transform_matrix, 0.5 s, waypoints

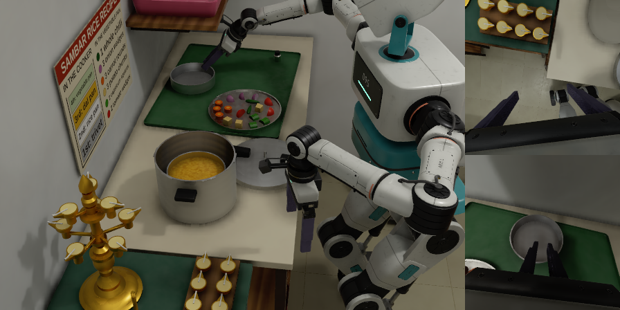R 500 -693 84, 60 -24 -76, -31 -95 6, 24. L 390 275 158, 0 0 -100, 0 -100 0, 128. Base. Camera 684 1256 1190, -11 -78 -62, -99 16 -3
right matrix: 0.734 -0.311 0.603 0.500 -0.203 -0.949 -0.243 -0.693 0.648 0.056 -0.760 0.084; gripper: 0.024
left matrix: 1.000 0.001 0.001 0.390 0.001 -1.000 -0.001 0.275 0.001 0.001 -1.000 0.158; gripper: 0.128
base: 0.000 0.000 0.000

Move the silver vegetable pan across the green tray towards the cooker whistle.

right matrix: 0.656 -0.448 0.607 0.519 -0.325 -0.894 -0.308 -0.769 0.681 0.004 -0.732 0.076
left matrix: 1.000 0.001 0.000 0.390 0.001 -1.000 -0.001 0.276 0.000 0.001 -1.000 0.158
